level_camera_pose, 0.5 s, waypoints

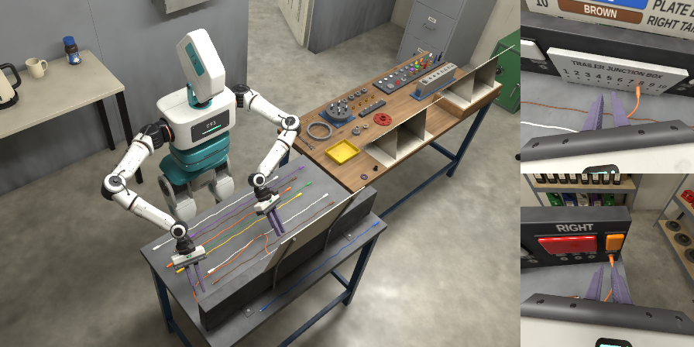R -166 1623 850, 32 73 -61, -90 3 -44, 19. L 163 1625 1143, 44 73 -52, -60 -20 -78, 19. Base. Camera 1716, 3 74 68, 100 -4 0
R458906462532573439410503456019 L541906536544573448440480422019 B500500500

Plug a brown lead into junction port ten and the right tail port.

R463905480497580440401505513019 L574905572556581485495486401019
